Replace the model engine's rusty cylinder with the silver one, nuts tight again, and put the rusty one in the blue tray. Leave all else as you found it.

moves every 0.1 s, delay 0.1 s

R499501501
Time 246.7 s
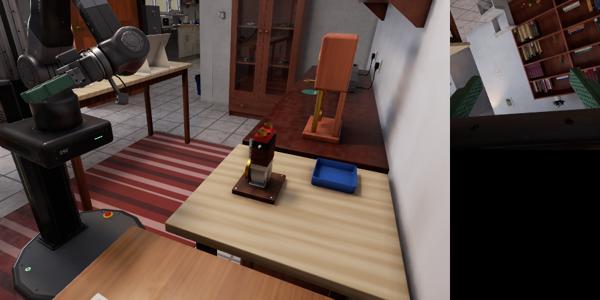C527 R409541377434532432564477427110e402454451

B505501500
B517505500
B532509500
B545513500
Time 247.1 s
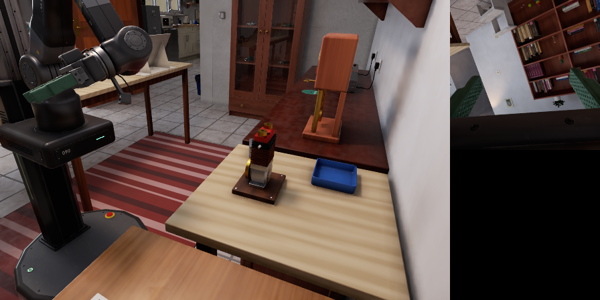C527 R413541376434532432564476427110e405454450

B551514500
B551514499
B545512499
B533509500
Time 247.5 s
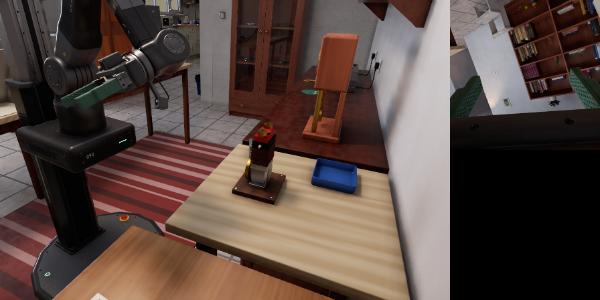C527 R435541370434532432564477427110e425454445

B516505500
hold
hold
hold
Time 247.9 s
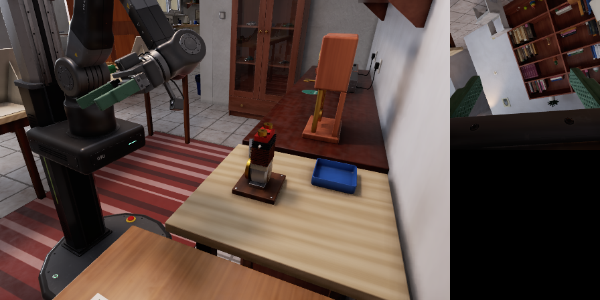C527 R441541369434532432564477427110e434453443

R502502499
hold
hold
hold
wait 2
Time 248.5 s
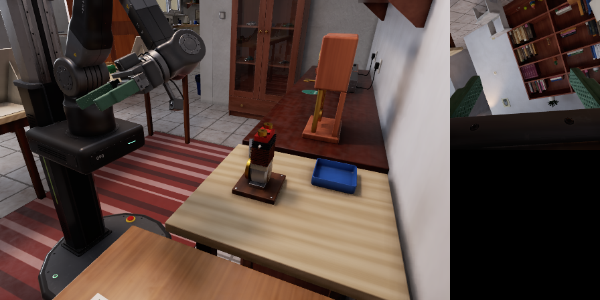C527 R441541369434532432564477427110e434454443

Re494500503
Re492502504
Re491504505
Re490505506
R499499501e489506506
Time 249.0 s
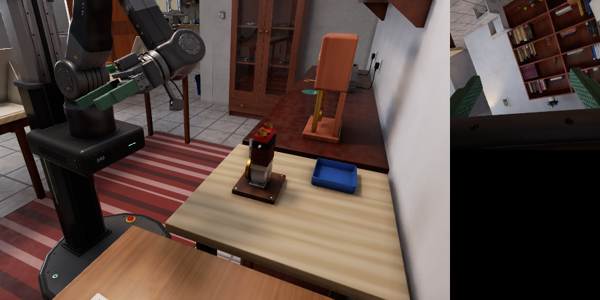C527 R441541369434532432564477427110e432455444

Re488507507
Re487509507
Re486512508
R500500500e485513508
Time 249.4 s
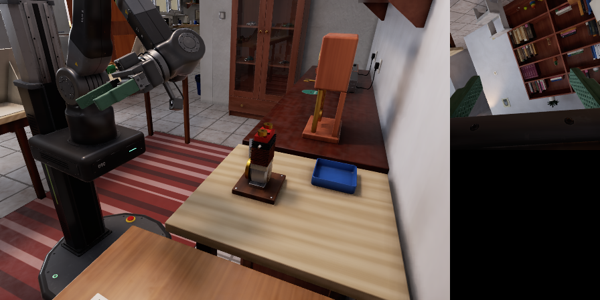C527 R441541369434532432564477427110e429459446

Re486514508
Re485514508
Re486515508
Re486515508
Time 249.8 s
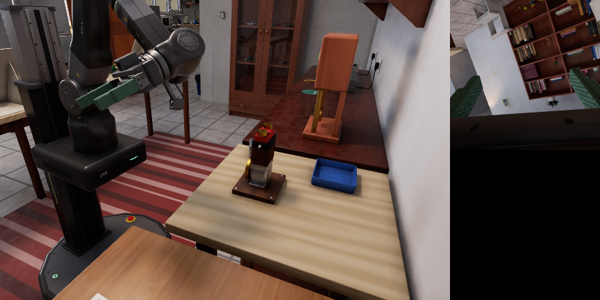C527 R441541369434532432564477427110e424465449

Re487516507
Re487516507
Re488516507
Re488516506
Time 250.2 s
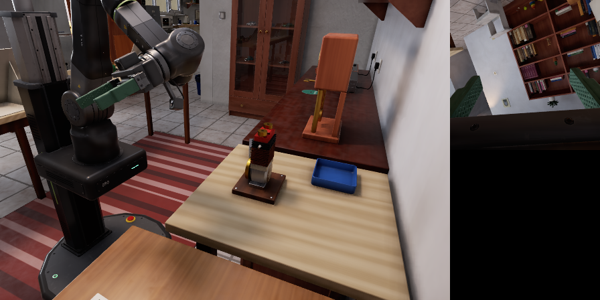C527 R441541369434532432564477427110e419472452

Re489517506
Re489518506
Re489518506
Re490518505
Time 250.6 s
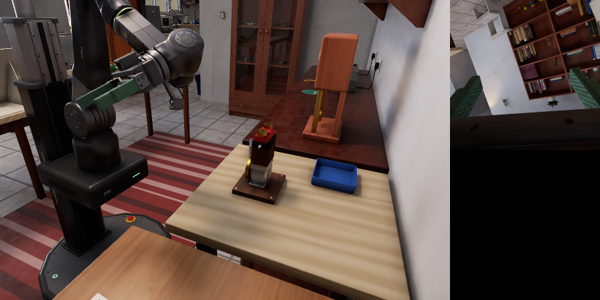C527 R441541369434532432564477427110e415480454

Re491518505
R499501500e491518505
Re492517504
Re494514503
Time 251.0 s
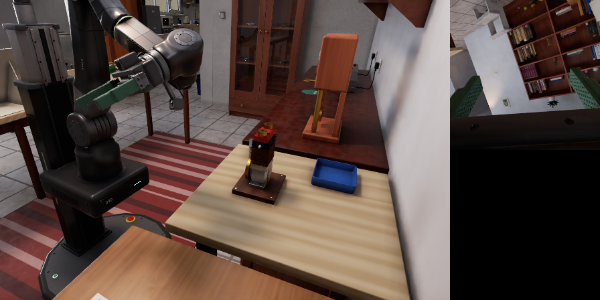C527 R441541369434532432564477427110e411488456

R500502501e495511503
Re496508502
hold
R499501500e498504501
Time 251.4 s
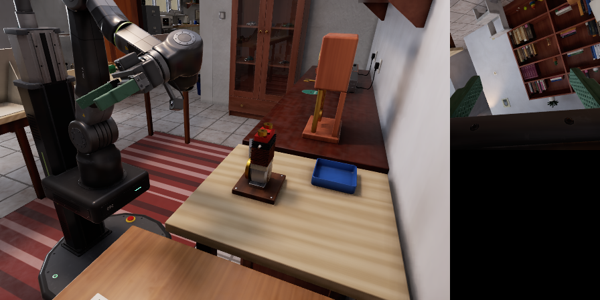C527 R441541369434532432564477427110e410493457

hold
hold
hold
hold
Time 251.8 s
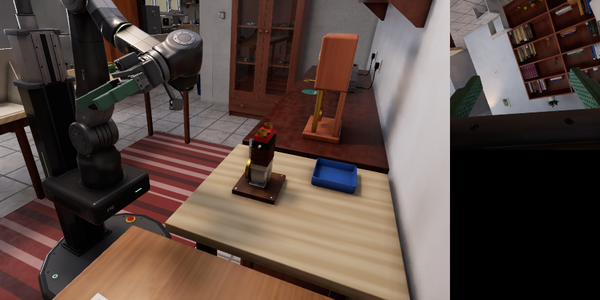C527 R441541369434532432564477427110e409494457

R503503501497503494497
R507505502494506487490
R513508502491509479500
R517510503488513473481
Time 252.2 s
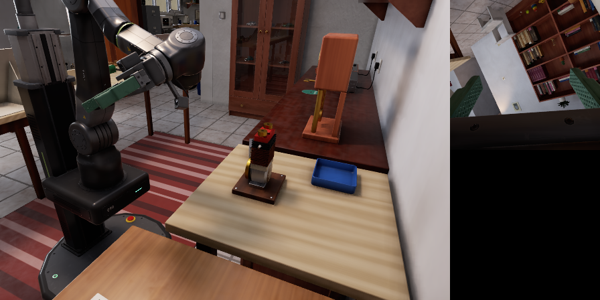C527 R443542369434536434556464425110e410494457

R521512505486517468500
R524512507486519466491
R526512508486521466500
R528513509487523466491
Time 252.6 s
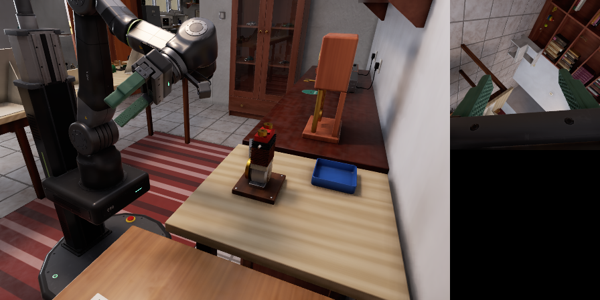C527 R453546371439552441512432428083e415495455

R529513510488524466500
R530511511488526467491
R531511513489527469500
R533511514491528470491
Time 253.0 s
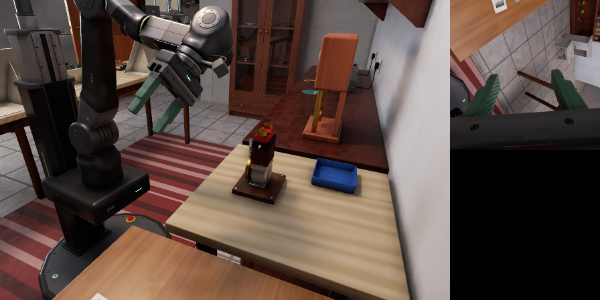C527 R466551375448569450453428450065e421497454

R534510516493529471500
R534509517494531471491
R535508519495532473500
R536506520496533474496
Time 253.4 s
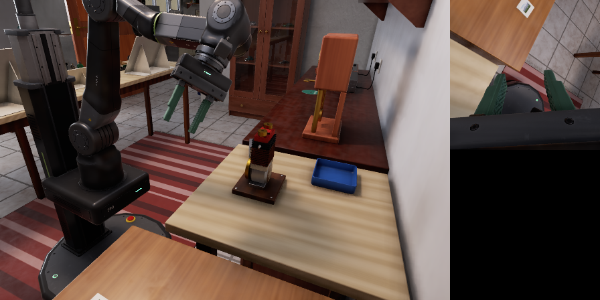C527 R481555381460583461413453488047e426499452

R538506522498534475500
R538505524500534477500
R538503526502535479500
R538502527503536480500
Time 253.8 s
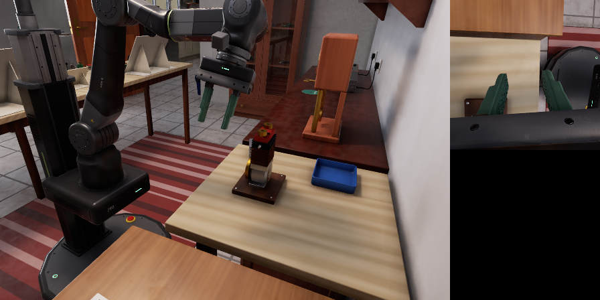C527 R498557390475594475408485536043e432501452

R538500529505536481500
R538499530507536483500
R534497529507533486500
R529497526507529489500
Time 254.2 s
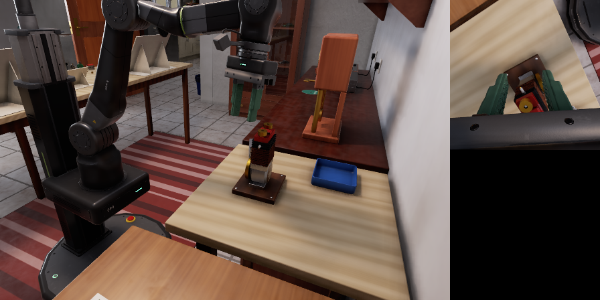C527 R515557402491599491438502578043e438504452

R521497519506522492500
R513498513505514495500
R506500507503507498500
hold
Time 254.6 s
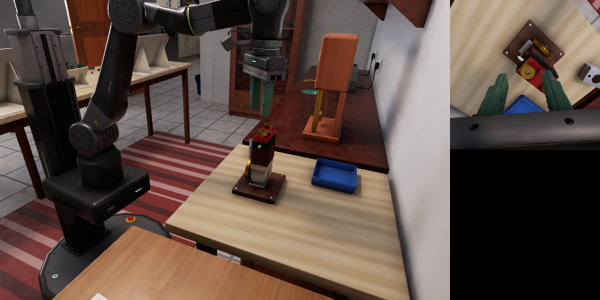C527 R524555410500600500462500593043e442505452

hold
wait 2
R499500500
R500503501500500499497
R502510502
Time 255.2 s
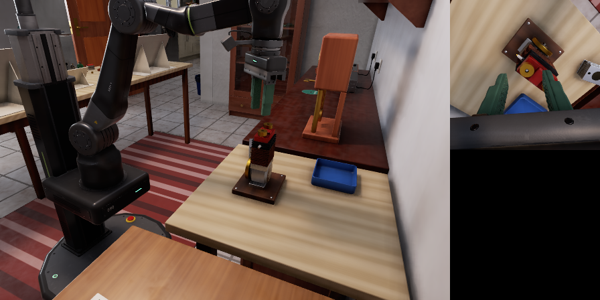C527 R524555410500600500463500593043e442506452

R503517504
R505523504
R504524504
R502520502500500500497
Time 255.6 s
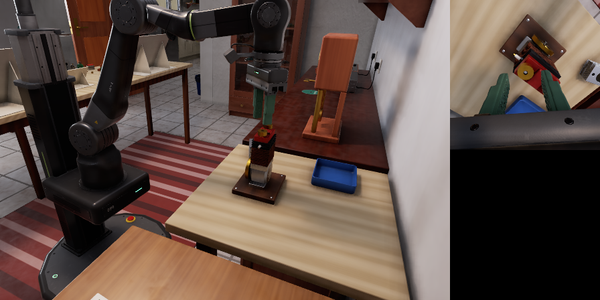C527 R526563411500600500463500593040e443506452

R500515501
R499512500
R499508500
R499504500
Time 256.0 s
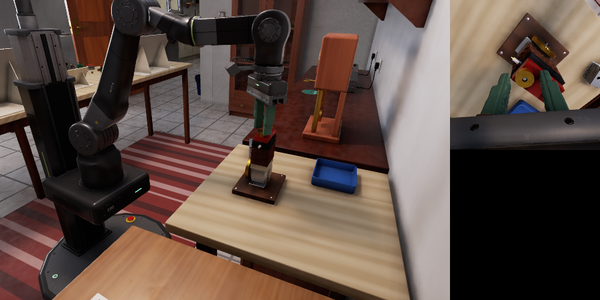C527 R526569411500600500463500593037e444506453

hold
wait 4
R498501500
hold
hold
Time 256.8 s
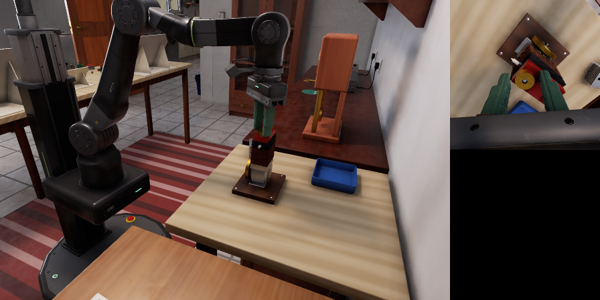C527 R526570411500600500463500593037e443506453

hold
R499500500500500500463
hold
hold
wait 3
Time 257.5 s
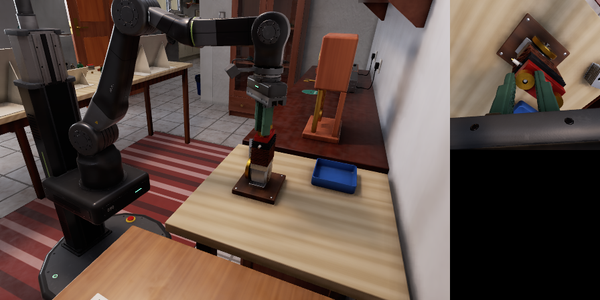C527 R526570411500600500463500593023e443506452

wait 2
R499501501500487499500
R499501501500465499500
R499501501500450500500
R498501501499445500500
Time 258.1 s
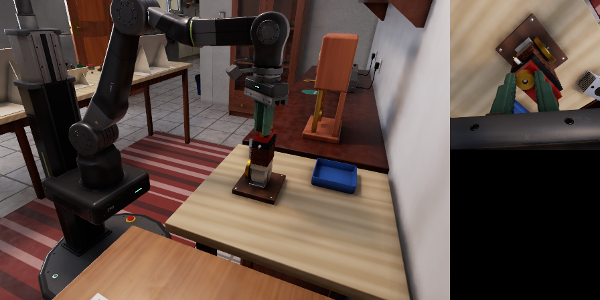C527 R526570411501600500443500582023e443506452

R498501501499444500500
R498501501500443500500
R498500502500443501500
R497500502500443501500
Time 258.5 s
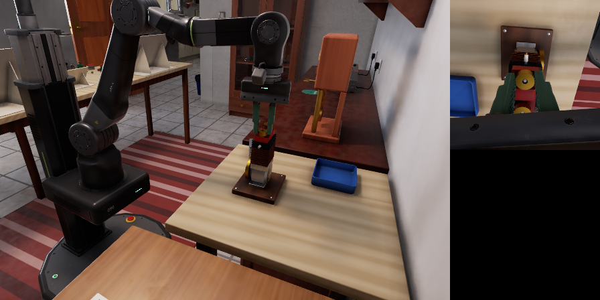C527 R527570411501600500401501515023e443506453

R497500502500443501500
R497501502500444501500
R496501501500444501500
R496501501500443501500
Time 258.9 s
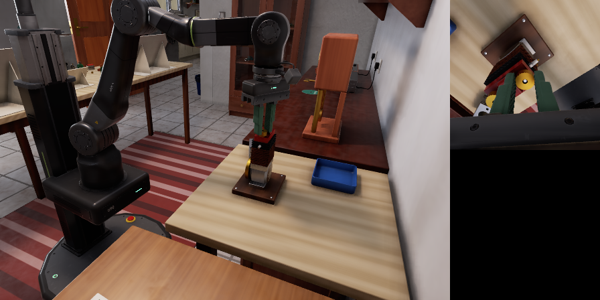C527 R527570411501600500422501437023e443506453

R496500501499443501500
R496500501499444501500
R496500501499444502500
R496500500499443502500
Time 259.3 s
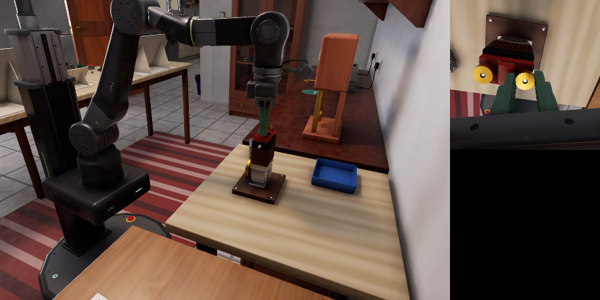C527 R527570411502600500494500400023e443506453

R496500500499443501500
R496500500499444501500
R496500499499444501500
R496500499499443500500
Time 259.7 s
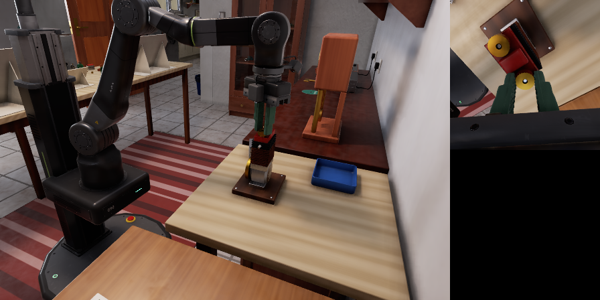C527 R527570412501600500569500428023e443506453

R496500499499443500500
R497500499499444500500
R497500499499444500500
R497500499499444500500
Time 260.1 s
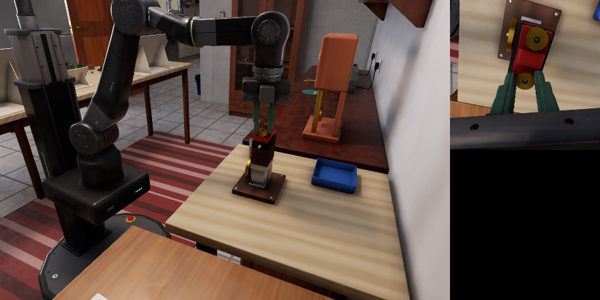C527 R527570412501600500600499502023e443506453

R497500499499443500500
R498500499499443501500
R498500499500456501500
R498500499500478500500
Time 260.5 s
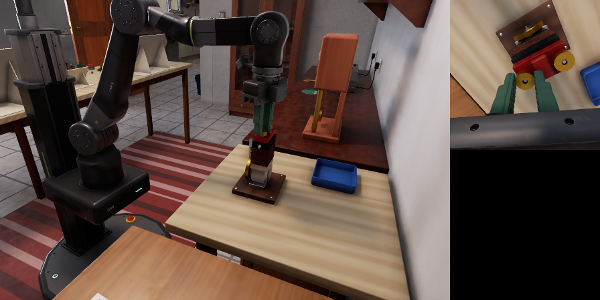C527 R526570412501600500566499575023e443506453

hold
hold
R498500499500500500515
R498500499500500500508
hold
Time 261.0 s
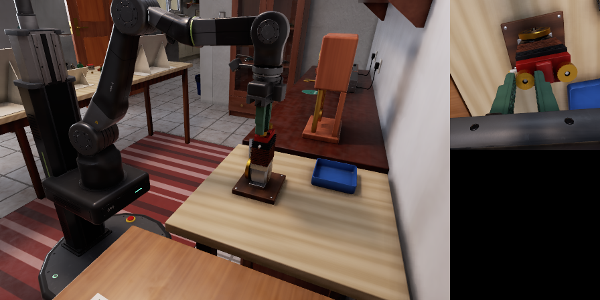C527 R526569412501600500549500587023e443506453

hold
hold
R499501500
hold
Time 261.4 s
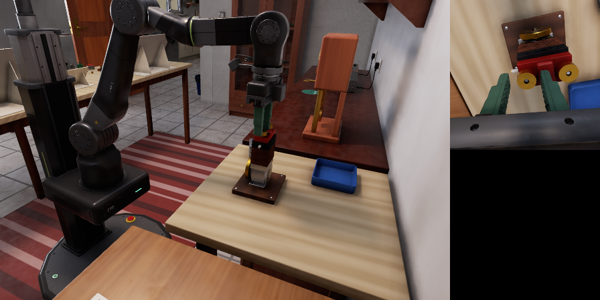C527 R526569411500600500550500587038e443506452

hold
hold
hold
R499500501500504500500
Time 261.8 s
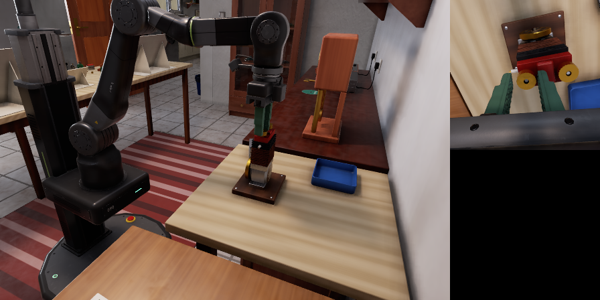C527 R526570411500600500550500587031e443506452

R499500501500522500500
R499500500500541500500
R499501500500551500500
R499501500500553500500
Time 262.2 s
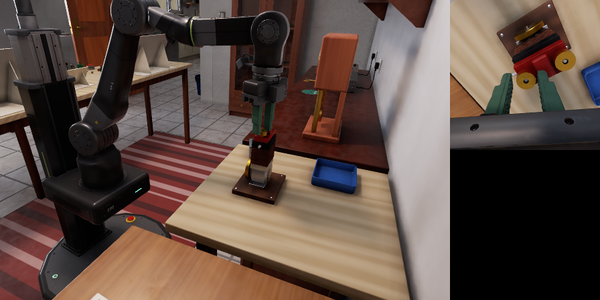C527 R526569411500600500580500560031e443506453

R499501500500553500500
R499500500500553500500
R499500500500553500500
R499501501500553500500
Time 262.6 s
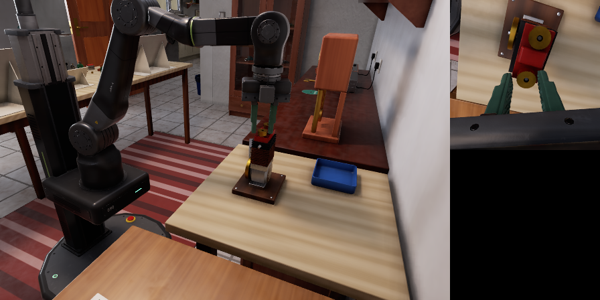C527 R526569411500600500599500486031e443506453

R499501501500553500500
R499501500500553500500
R499500500500553499500
R499500500500553499500
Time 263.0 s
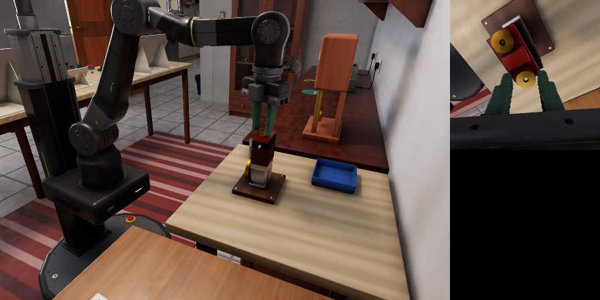C527 R526570411500600500560500420031e443506453

R499500500501553500500
R499501500501553500500
R499501500500553500500
R499500501500553500500
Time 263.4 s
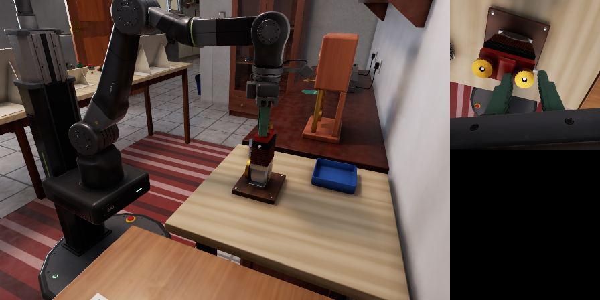C527 R526570411500600500486500401031e443506453

R499500500500553500500
R499501500500553500500
R499501500500553499500
R499501500501553499500
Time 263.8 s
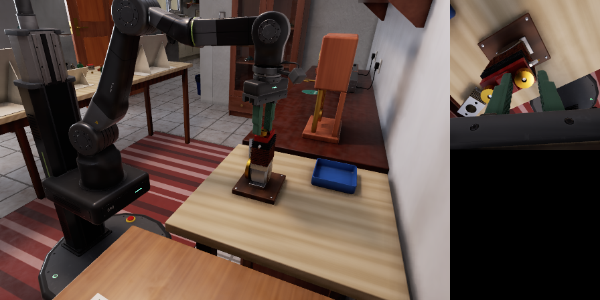C527 R526570411500600500420500440031e444506453

R498500500501553500500
R499500500500553500500
R499501501500553500500
R499501501500553499500
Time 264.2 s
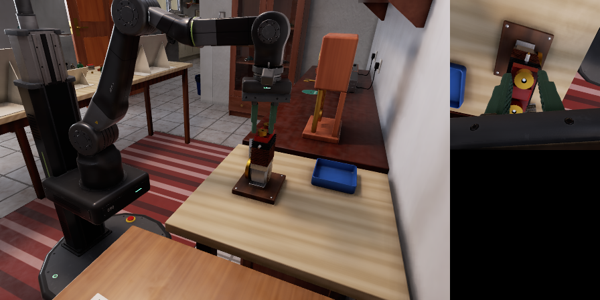C527 R526570411500600500401500514031e443506453

R499501500500553499500
R499500500500553500500
R499500500501553500500
R499500500500550500500
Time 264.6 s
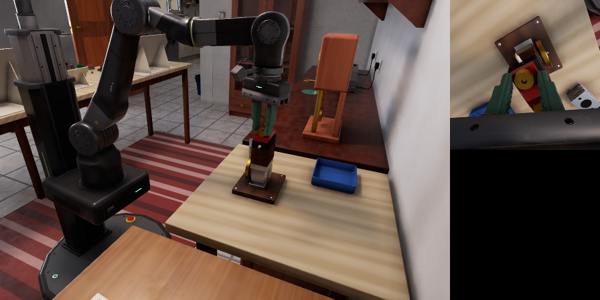C527 R526570411500600500440500580031e443506453

R499501500500532500500
R499501501
hold
R499500500500500499469
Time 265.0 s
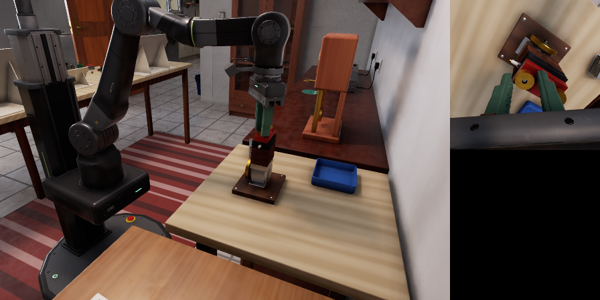C527 R526570411500600500474500597031e444506453

hold
R499500500500500500500
hold
hold
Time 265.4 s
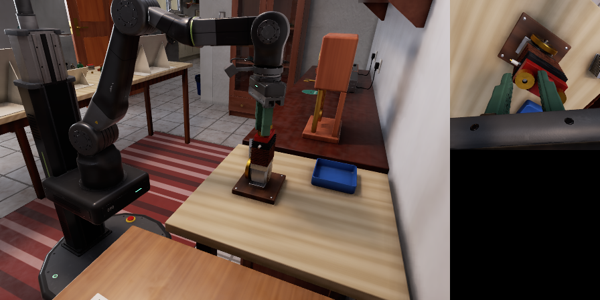C527 R526569411500600500475500597027e443506453

hold
R498501501500496500500
R498501501500478500500
R498501501499458500500
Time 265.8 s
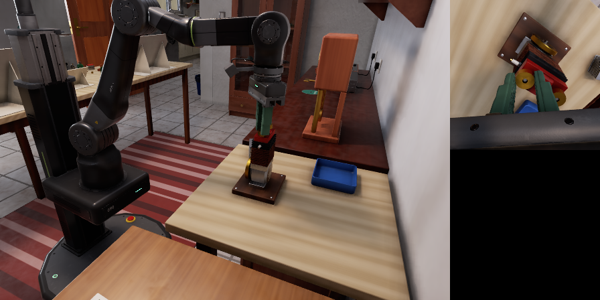C527 R526569411500600500469500595023e443506453

R498501501499449500500
R498501501500447500500
R498501501500446500500
R498501501500446500500
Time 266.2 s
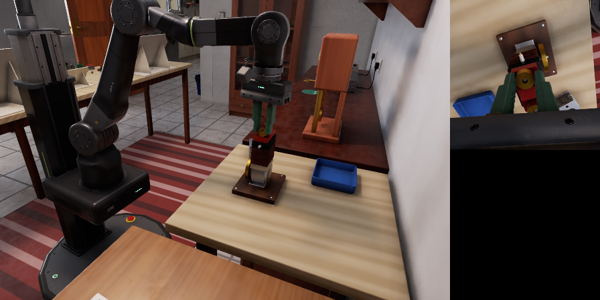C527 R527569411501600500413501550023e443506453

R498501501500446501500
R498501501500446501500
R498501501500446500500
R498501501500446500500
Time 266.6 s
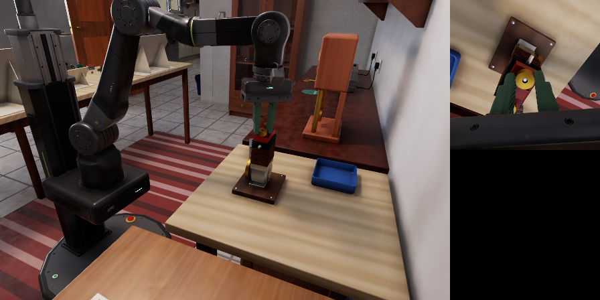C527 R527569411501600500404501473023e443506453

R498501501499446501500
R497501501499446501500
R497501501500446501500
R497501501500446501500
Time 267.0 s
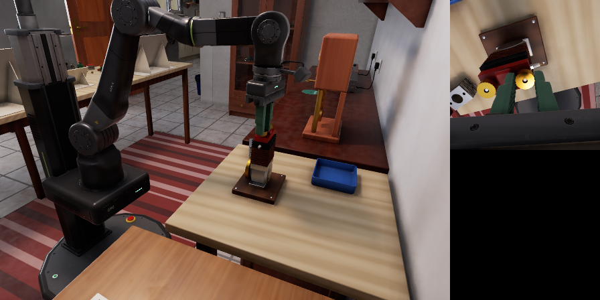C527 R527569411501600500451500413023e443506453

R497501501500446501500
R497501501499447501500
R497501500499447501500
R497501500499446501500
